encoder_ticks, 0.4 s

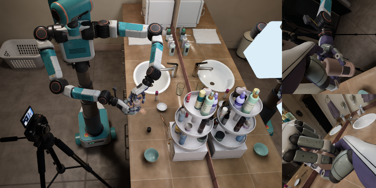R joints 44 -3 -68 73 -151 20 -88, 490 334 382, -17 94 -29, 99 16 -4, 40, tips 15 15 122, 21 69 123, 3 72 123, -13 73 120, -28 67 108. L joints 96 79 -111 100 133 -44 -99, 483 331 408, 42 -6 -90, -3 100 -8, 65, tips 15 -7 122, 24 -88 123, 6 -88 123, -8 -31 78, -18 -32 70. Torso joints 652. Camera 1402 98 1602, -63 18 -76, 22 97 4
2550,2010,1275,2881,332,2275,1044,40,15,15,122,21,69,123,3,72,123,-13,73,120,-28,67,108,3143,2946,781,3181,3556,1548,918,65,15,-7,122,24,-88,123,6,-88,123,-8,-31,78,-18,-32,70,652

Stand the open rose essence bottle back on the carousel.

2553,2010,1273,2881,336,2276,1044,26,19,50,111,21,52,119,5,60,119,-13,67,119,-28,65,108,3144,2948,781,3183,3554,1548,920,55,15,-13,122,23,-85,123,6,-81,123,-9,-31,77,-18,-32,70,652
